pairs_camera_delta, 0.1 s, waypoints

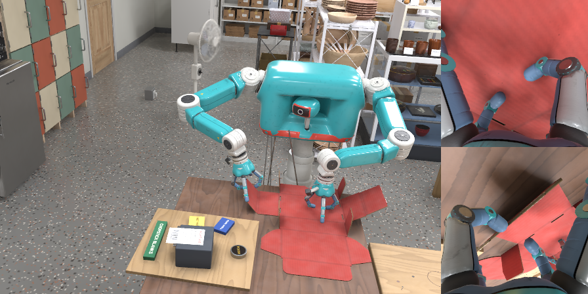R 112 162 1668, 29 88 39, 95 -20 -24, 35, tips 0 -20 105, 96 0 108, 0 28 111, -92 0 112. L 385 240 1666, -5 89 44, -99 -10 10, 37, tips 0 24 109, 95 0 109, 0 -26 108, -95 0 109. Base. Camera 940, 4 -89 -45

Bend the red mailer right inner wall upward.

R: position x=+12 y=-2 z=-2 rotation rx=+0.1 ry=+0.0 rz=-0.4 grip=+6 thumb thumb_x=+0 thumb_y=-6 thumb_z=+9 index index_x=+0 index_y=+0 index_z=+0 middle middle_x=+0 middle_y=+1 middle_z=+0 ring ring_x=-4 ring_y=+0 ring_z=-4 | L: position x=-1 y=+5 z=+4 rotation rx=+0.3 ry=+0.0 rz=+0.2 grip=+3 thumb thumb_x=+0 thumb_y=+2 thumb_z=+2 index index_x=-1 index_y=+0 index_z=+1 middle middle_x=+0 middle_y=+1 middle_z=+2 ring ring_x=+2 ring_y=+0 ring_z=+2 | base forward=+0 left=+0 turn_left=-0.1
